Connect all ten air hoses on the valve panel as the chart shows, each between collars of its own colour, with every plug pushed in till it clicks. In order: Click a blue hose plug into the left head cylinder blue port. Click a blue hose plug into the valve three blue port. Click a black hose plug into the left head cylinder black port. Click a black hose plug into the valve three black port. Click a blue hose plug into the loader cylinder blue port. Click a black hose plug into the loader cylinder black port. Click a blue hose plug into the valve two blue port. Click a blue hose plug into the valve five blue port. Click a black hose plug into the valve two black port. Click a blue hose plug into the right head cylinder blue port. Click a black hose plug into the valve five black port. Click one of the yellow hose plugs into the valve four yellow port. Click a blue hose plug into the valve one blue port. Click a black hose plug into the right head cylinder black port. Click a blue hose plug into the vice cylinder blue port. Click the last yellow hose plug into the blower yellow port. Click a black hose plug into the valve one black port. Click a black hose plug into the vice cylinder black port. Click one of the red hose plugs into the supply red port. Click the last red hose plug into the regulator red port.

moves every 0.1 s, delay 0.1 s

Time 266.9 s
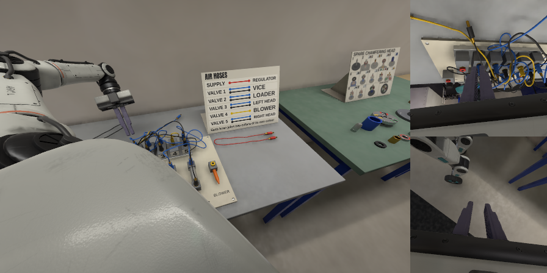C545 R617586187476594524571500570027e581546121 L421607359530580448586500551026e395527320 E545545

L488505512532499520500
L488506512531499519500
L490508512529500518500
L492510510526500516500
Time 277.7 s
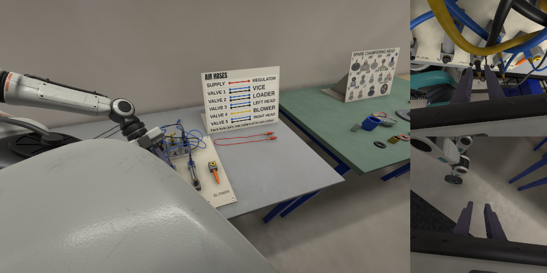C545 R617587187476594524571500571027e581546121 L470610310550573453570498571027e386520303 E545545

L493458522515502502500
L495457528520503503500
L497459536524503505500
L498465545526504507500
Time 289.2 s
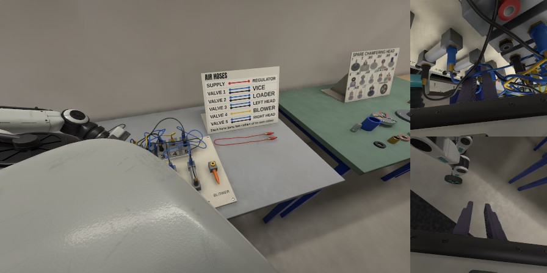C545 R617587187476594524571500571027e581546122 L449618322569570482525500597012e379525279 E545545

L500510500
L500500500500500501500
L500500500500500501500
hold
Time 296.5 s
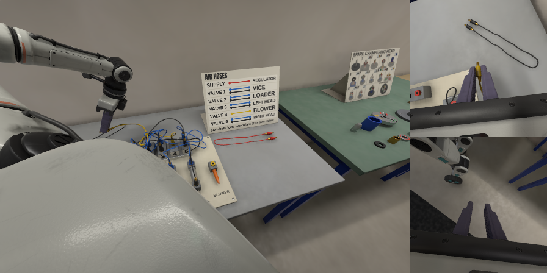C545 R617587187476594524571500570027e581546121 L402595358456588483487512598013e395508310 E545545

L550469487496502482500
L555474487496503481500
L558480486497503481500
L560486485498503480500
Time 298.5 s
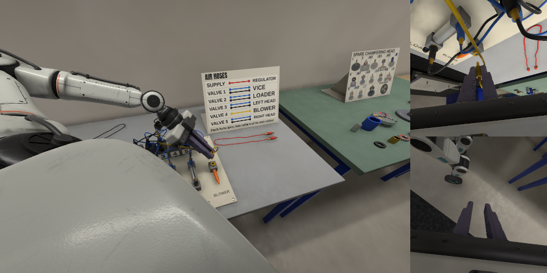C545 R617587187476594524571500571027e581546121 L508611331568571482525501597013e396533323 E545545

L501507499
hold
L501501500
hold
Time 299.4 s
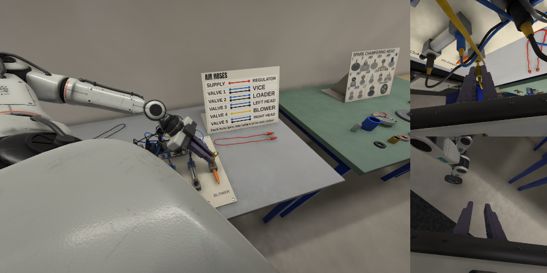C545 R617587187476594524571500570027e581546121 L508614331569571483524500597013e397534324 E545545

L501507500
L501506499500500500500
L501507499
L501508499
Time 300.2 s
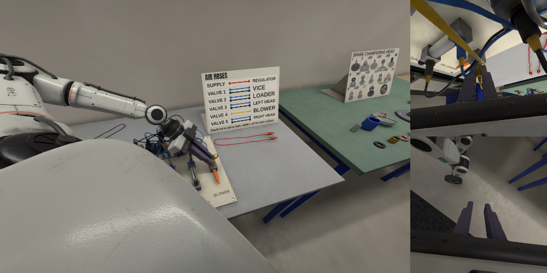C545 R617587187476594524571500571027e581546122 L508618331569570483525499597013e398536325 E545545

L500500501500500500500
L500501500
hold
hold
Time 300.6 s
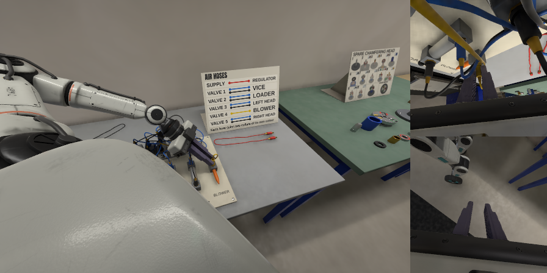C545 R617587187476594524571500570027e581546122 L508618331569570483525499597013e398535325 E545545

hold
hold
L501501500499500501514
hold
hold
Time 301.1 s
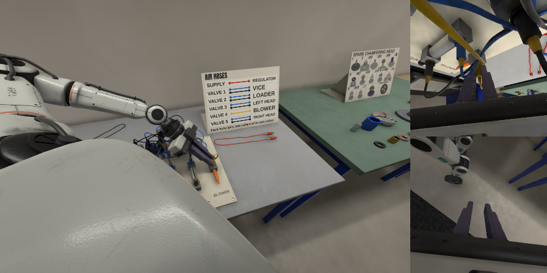C545 R617587187476594524571500571027e581546121 L508618331568571483525500597013e398536325 E545545

hold
hold
hold
L501500499
L498496500
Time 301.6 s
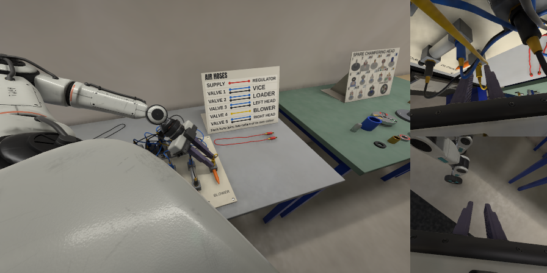C545 R617587187476594524571500571027e581546121 L508618331568571483525500597027e398536325 E545545

L495491501
L489483502
L482475504499500501500
L476467505496499504500
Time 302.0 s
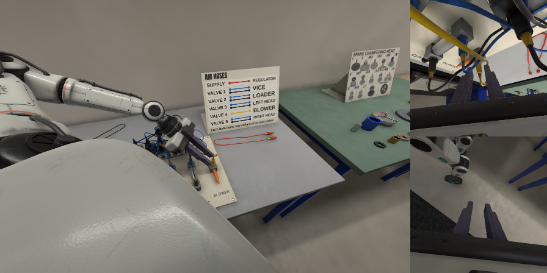C545 R617587187476594524571500571027e581546121 L504612331568571482525500597027e394529320 E545545

L473461505492497507500
L468459505489496511500
L462459506488495513500
L455463506487494514500
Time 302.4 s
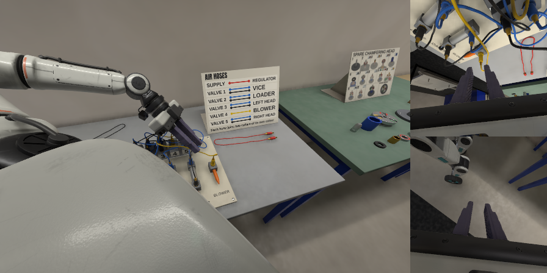C545 R617587187476594524571500571027e581546121 L489593334558578476517518597027e390521310 E545545

L450469506487494515500
L446476507487494516500
L442482508488494516500
L439488508489494517500
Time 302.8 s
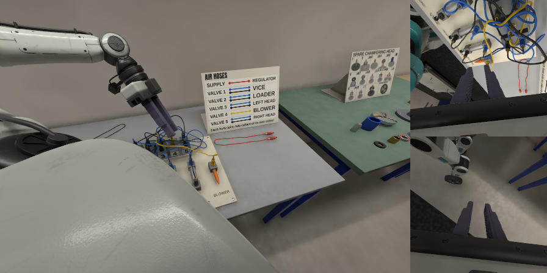C545 R617587187476594524571500571027e581546121 L465581337542584466501537593027e389514303 E545545

L438493508490493517500e506483496
L438497508491493518500e507483498
L437500508491493518500e508487502
L437504508492493518500
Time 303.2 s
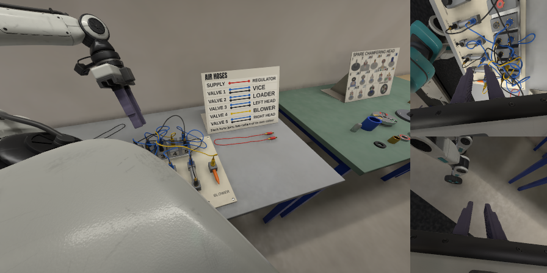C545 R617587187476594524571500570027e581546121 L441579340527587458483547587027e391508302 E545545

L437507508493493519500
L437510508494493519500
L437513508495493519500
L437515508495494520500
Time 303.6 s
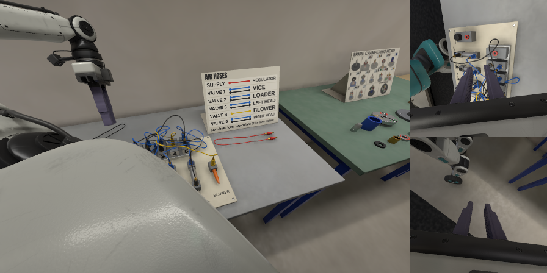C545 R617586187476594524571500570027e581546121 L414582344509587452461548579027e394506305 E545545

L438517508496494520500e508503518
L439520508497493520500e508506518
L440522507498493521500e507510519
L441526507499494521500
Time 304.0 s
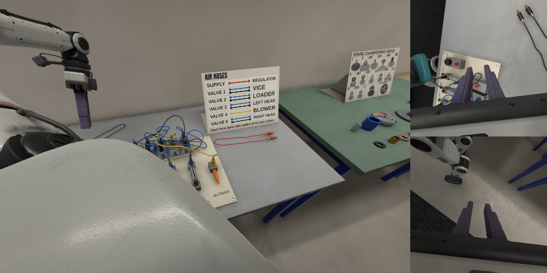C545 R617587187476594524571500571027e581546121 L387589347490584446440538571027e397509314 E545545

L442529508499495521500
L446533507500494522500
L450536506501494522500
L459537505501496520500
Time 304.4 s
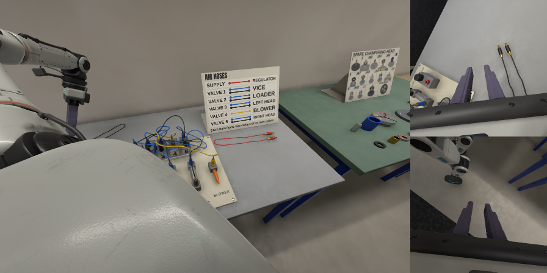C545 R617587187476594524571500571027e581546121 L364602350471577443425518563027e399522323 E545545

L469536504501497517500
L480528502502498512500
L489518501501500507500
L495509500
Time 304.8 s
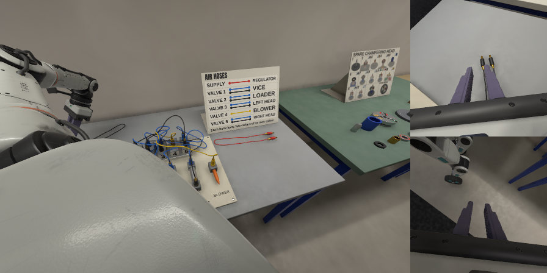C545 R617587187476594524571500570027e581546121 L352616352459571442420501559027e400534327 E545545

L498504500
L499501500501500501500
hold
L500500500500500500500
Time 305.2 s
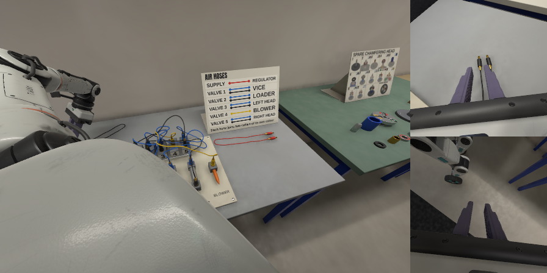C545 R617587187476594524571500570027e581546121 L351617352457570443420499560027e400534327 E545545

hold
hold
L497503497
L494508492
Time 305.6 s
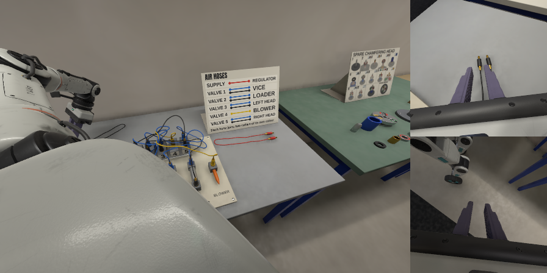C545 R617587187476594524571500571027e581546121 L351617352457570443420500560027e400534327 E545545

L491513487
L488516483
L487517484501500499500
L489517486
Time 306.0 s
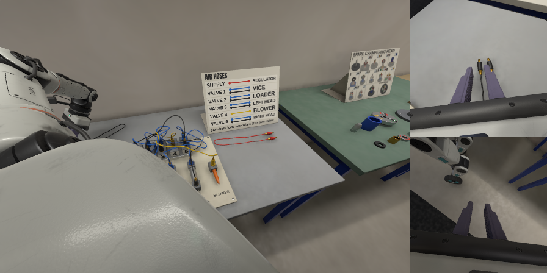C545 R617587187476594524571500571027e581546121 L347624345457570443420500560027e400534327 E545545

L493515490
L497512495
L499509498
L499507500
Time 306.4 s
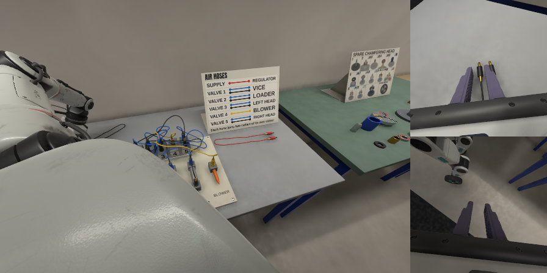C545 R617587187476594524571500571027e581546121 L344630342458571443420500560027e400536327 E545545

L499504500
hold
hold
L500502500500501500474
hold
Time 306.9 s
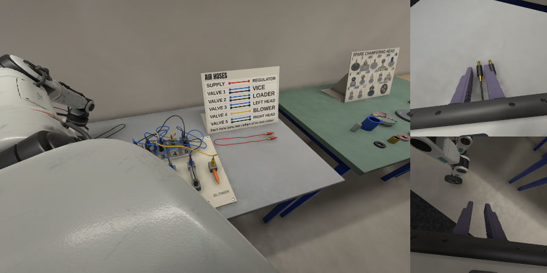C545 R617587187476594524571500571027e581546121 L344631342457571444420500560027e400537327 E545545

hold
hold
hold
hold
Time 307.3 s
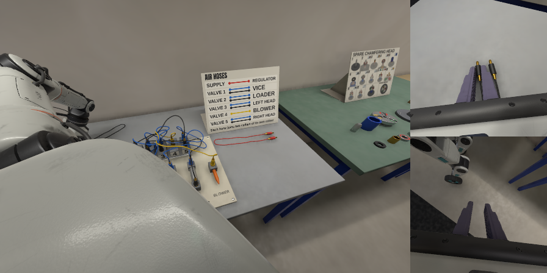C545 R617587187476594524571500570027e581546121 L344631342457571444420500560013e400537327 E545545

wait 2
L500496500
L500487500500500499500
L502473501498502497500
L505463500496505493500
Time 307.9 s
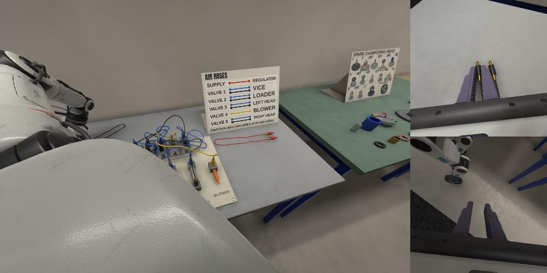C545 R617587187476594524571500570027e581546121 L344627342458571444421501561013e400531326 E545545

L510455500493509487500
L515449499490512481500
L522447499488515477500
L528449499487518474500
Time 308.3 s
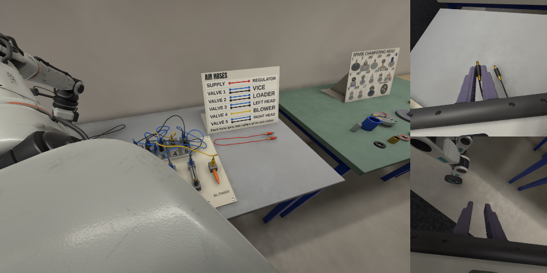C545 R617587187476594524571500571027e581546121 L351603342466573441439530573013e399517321 E545545

L535453499488519473500
L541458498489519472500e503479489
L547465498490520471500e503482491
L552472498491520470500e508482495
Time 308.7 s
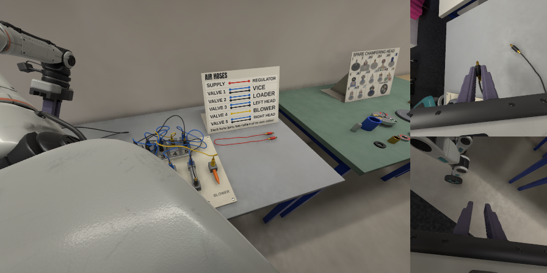C545 R617587187476594524571500571027e581546121 L366585341477575438476558578013e400507315 E545545

L555480498492520470500e513482500
L557488498493520470500e507490500
L559496499495520469500e498500498
L558503499496519469500
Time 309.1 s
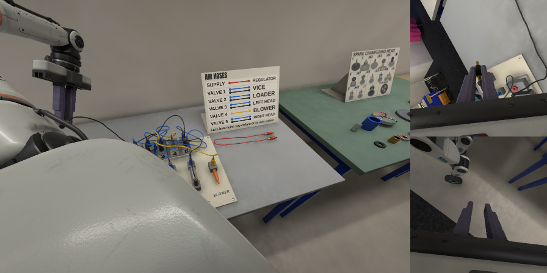C545 R617587187476594524571500571027e581546121 L390577340490575434530565570013e402502314 E545545

L557511498497519469500
L555518498499519468500
L551525499500519468500
L546531500501519469500e493527510
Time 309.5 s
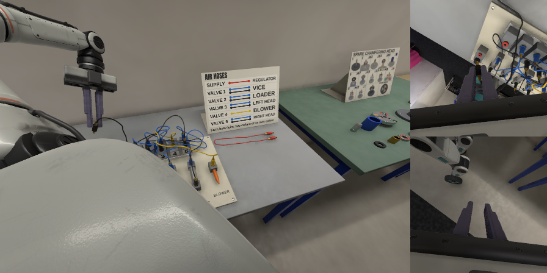C545 R617587187476594524571500571027e581546122 L417584339507573432580537548013e398511315 E545545

L537536499502517472500e496525511
L528538499503514477500
L518535500503509483500
L509531500502505490500
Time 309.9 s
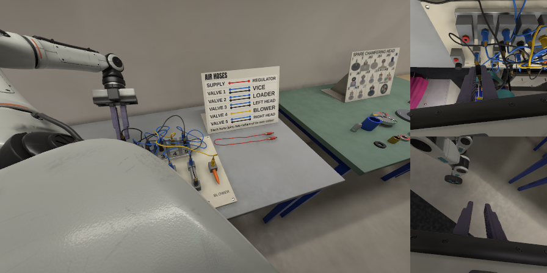C545 R617587187476594524571500571027e581546121 L430599339517571431595506530013e397522320 E545545

L503522500501503496500
L501514500
L500507500
hold
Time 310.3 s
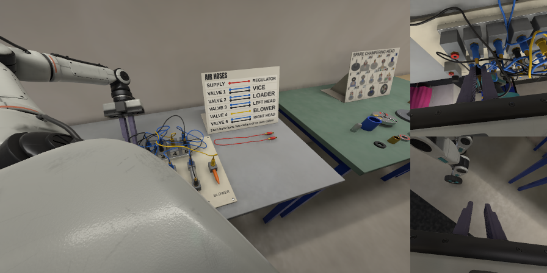C545 R617587187476594524571500571027e581546121 L431607339519570431596500526013e397525322 E545545

L499502501
hold
L499502500
L499504500
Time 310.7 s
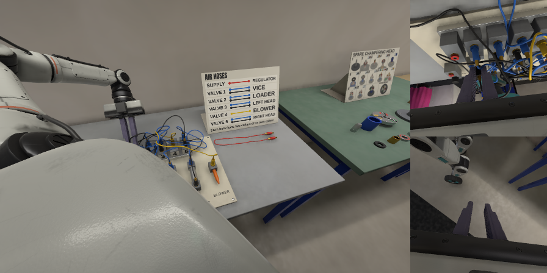C545 R617587187476594524571500571027e581546121 L431607339519570432596499526013e397525322 E545545

L499506500501499501500
L499507500
L499507500
L499508500
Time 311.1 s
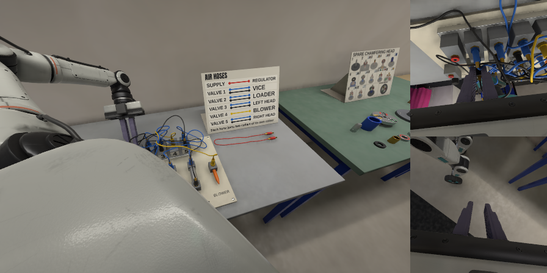C545 R617587187476594524571500571027e581546122 L431609339519571432596499527013e397525322 E545545

L499509500
L499510500
L499512500
L499513500
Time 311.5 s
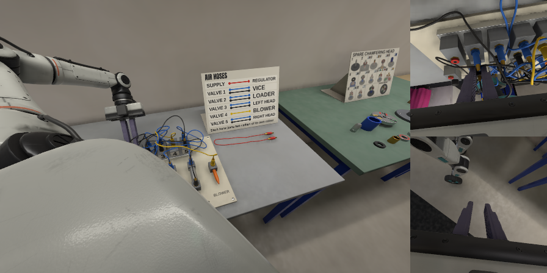C545 R617587188476594524571500571027e581546122 L431610339520571432596499527013e397526323 E545545

L499513500
L499514500
L499501501
hold
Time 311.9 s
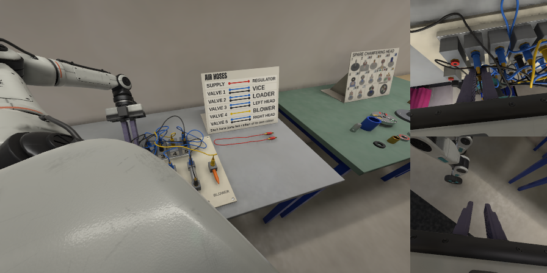C545 R617587188476594525571500571027e581546122 L431611339520571432596499527013e397527323 E545545

hold
hold
hold
hold
L499495500
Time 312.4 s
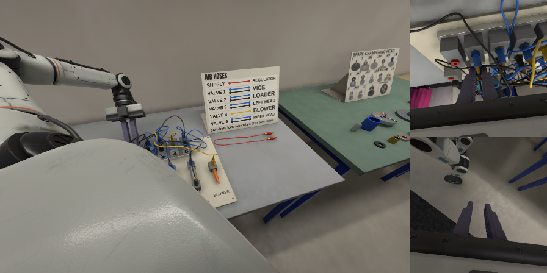C545 R617587187476594524571500570027e581546122 L431611339519571432596500527013e397526323 E545545

L499489500499499501500
L499481500499496501500
L499477500500492500500
L499475498500483500500
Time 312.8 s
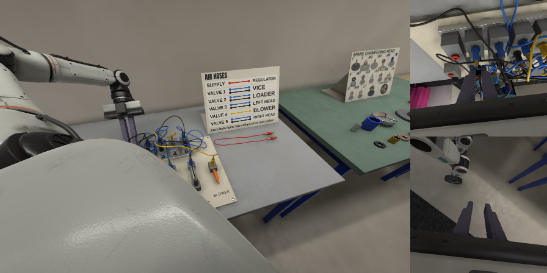C545 R617587187476594524571500571027e581546121 L431605339522571433595501531013e396522319 E545545

L498478497499474500500
L497485498499469500500
L497491498500468500500e484488464
L497496498500468500500e478499457
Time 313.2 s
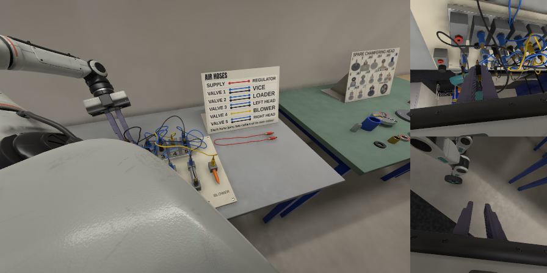C545 R617587187476594524571500571027e581546121 L430597338546571447575501566013e391512306 E545545

L497499498500468500500e478505453
L497500498500468500500e481507449
L498500497500469500500e484510444
L498500497500469500500e487514442
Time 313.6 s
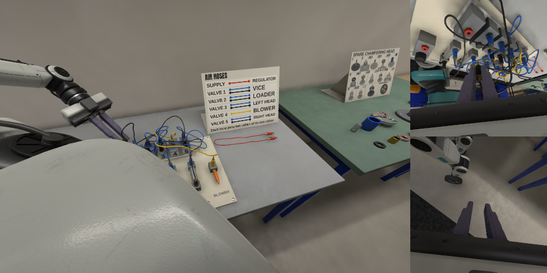C545 R617587187476594524571500570027e581546121 L429596337568571480528501596013e382515283 E545545

L498502499500471500500e493512447
L500507500500480500500
L502513502500489501500
L504517504500495501500
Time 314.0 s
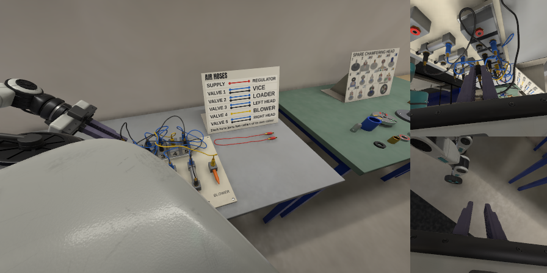C545 R617587187476594524571500570027e581546121 L429599337570571503496501600013e381519267 E545545

L505518504
L504516504
L502511503
L501506501
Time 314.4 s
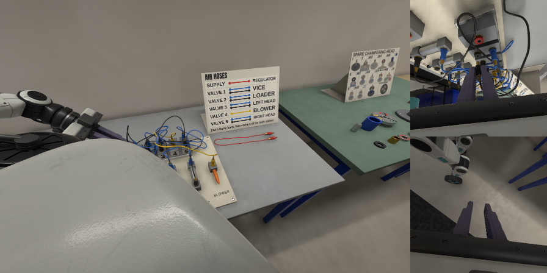C545 R617587187476594524571500571027e581546121 L431606338570571503494501600013e380522270 E545545

hold
hold
hold
L500500500
L500502500500500499500
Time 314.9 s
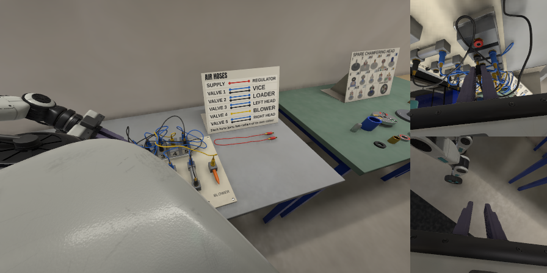C545 R617587187476594524571500571027e581546121 L431607338570571504494501600013e380522270 E545545

L501504500
L501505500
L500505500
L500506500
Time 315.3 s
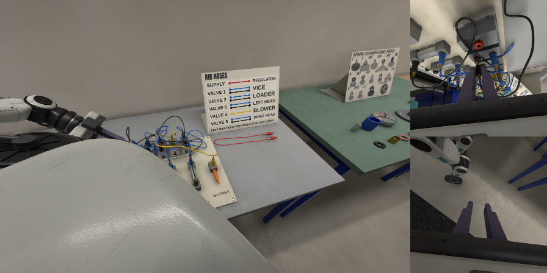C545 R617587187476594524571500571027e581546121 L431609338571571503494501600013e379523271 E545545

L500506500
L500505500
L500507500500501500500
L500508500
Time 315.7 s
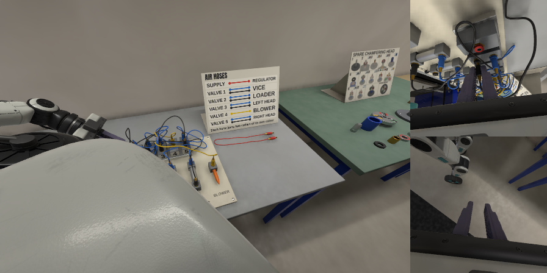C545 R617587187476594524571500571027e581546122 L431611339571570503495500600013e379525272 E545545

L500508500
L500509500
L500511500
L500511500
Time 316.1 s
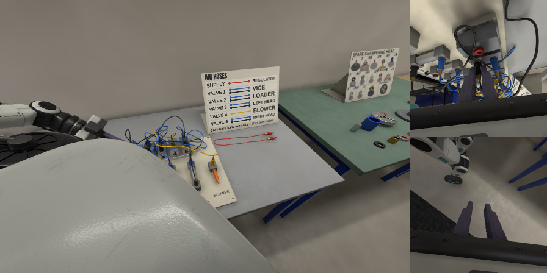C545 R617587187476594524571500571027e581546122 L431612339572570503495500600013e378526272 E545545

L500500500500500501500
hold
hold
hold
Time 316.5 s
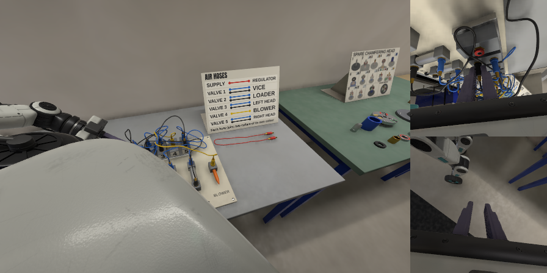C545 R617587187476594524571500570027e581546121 L431612338571570503495500600013e379526272 E545545

hold
hold
L499500500500500501514
hold
hold
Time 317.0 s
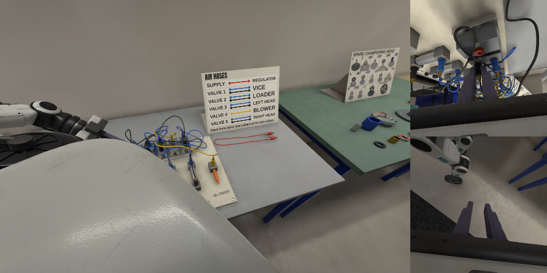C545 R617587187476594524571500571027e581546121 L431612338571570503495500600013e379526272 E545545

hold
L500500501
hold
L499499500
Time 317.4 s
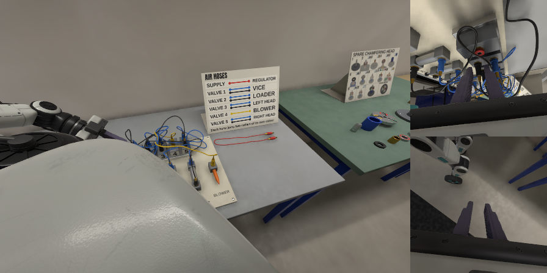C545 R617587187476594524571500571027e581546121 L431612338571571503495500600027e379526272 E545545

L496495500
L492489500
L486481500498499501500
L480474500496499503500
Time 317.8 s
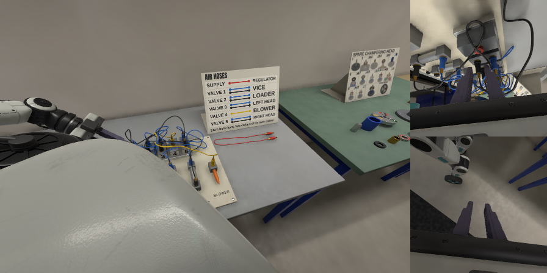C545 R617587187476594524571500571027e581546121 L427607338570571503495501600027e379523270 E545545

L475469501491499507500
L471467504486497512500e506480513
L464469507481496517500e506484522
L456474509478494521500e510479537
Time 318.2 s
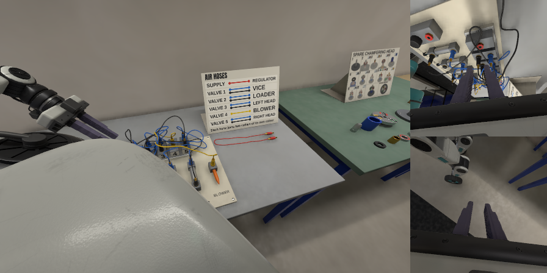C545 R617587187476594524571500571027e581546121 L413593340556582490488519597027e382515275 E545545

L450483512478493524500e515477547
L446492513479493526500e518483552
L443500513481492528500e519493553
L441507513483492529500e521500553
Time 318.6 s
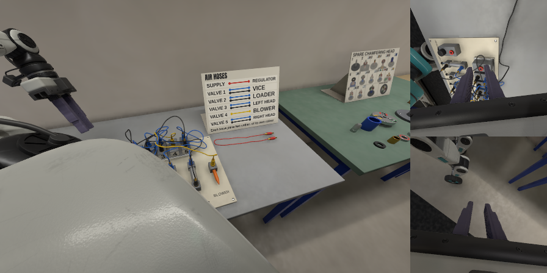C545 R617587187476594524571500571027e581546121 L390588346524591467465540585027e389507297 E545545

L441513513485492530500e521508552
L443519512486493531500e519519549
L445525512488494532500e516531544
L448530511491494533500e514538538
